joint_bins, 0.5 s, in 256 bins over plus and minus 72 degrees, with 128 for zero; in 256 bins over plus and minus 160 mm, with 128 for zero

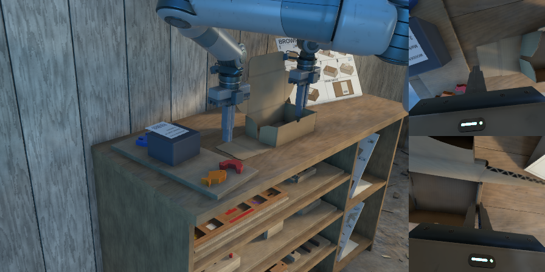R joints 76 29 -92 91 77 -82 55, 629 -136 54, 0 0 -100, 15 -99 0, 8. L joints 97 40 -125 106 87 -60 71, 570 244 63, 0 0 -100, 10 -99 0, 0. Torso joints 754. Base. Camera -346 960 583, 75 -52 -41, -56 -83 3

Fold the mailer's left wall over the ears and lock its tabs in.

127 128 128 127 127 129 127 1 118 124 133 122 122 128 130 0 128 128 128 128
